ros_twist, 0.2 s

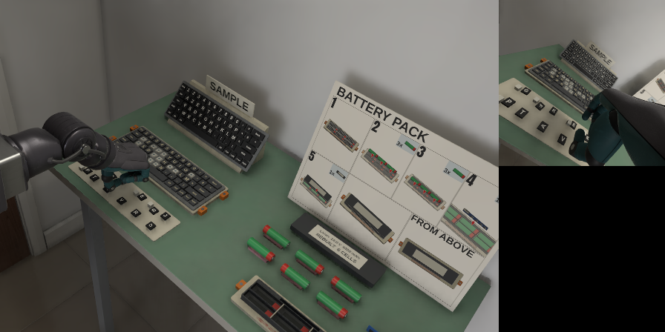R 668 23 53, 4 1 -100, 100 -5 4, 4, tips 17 31 104, 18 64 105, 7 37 86, -9 31 78, -18 32 70. Base. Camera 216 -596 811, 61 42 -67, 66 -75 12

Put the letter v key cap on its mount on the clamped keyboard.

twist: {linear: {x: -0.003, y: 0.001, z: -0.048}, angular: {x: 0.00, y: 0.15, z: -0.01}}
gripper: {position: 0.005}
thumb: {thumb_x: 0.000, thumb_y: 0.000, thumb_z: 0.000}
index: {index_x: 0.000, index_y: 0.000, index_z: 0.000}
middle: {middle_x: 0.000, middle_y: 0.000, middle_z: 0.000}
ring: {ring_x: 0.000, ring_y: 0.000, ring_z: 0.000}
little: {little_x: 0.000, little_y: 0.000, little_z: 0.000}
cmd_vel: {linear: {x: 0.000, y: 0.000}, angular: {z: 0.00}}
